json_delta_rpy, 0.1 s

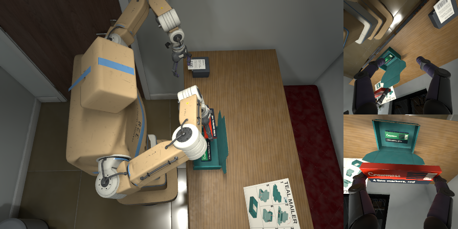R 417 8 370, 33 0 -94, 2 100 0, 126, tips 0 -81 142, 0 80 142. L 320 298 404, 14 -15 -98, 71 71 0, 72, tips 0 45 146, 0 -44 147. Base. Camera 232 -416 1501, 1 39 -92, 100 -8 -3

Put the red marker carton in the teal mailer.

{"right": {"position": {"x": -0.5, "y": -0.4, "z": 0.2}}, "left": {"position": {"x": -0.5, "y": -0.4, "z": 0.2}}, "base": {"forward": 3.7, "left": 3.0, "turn_left": -1.5}}
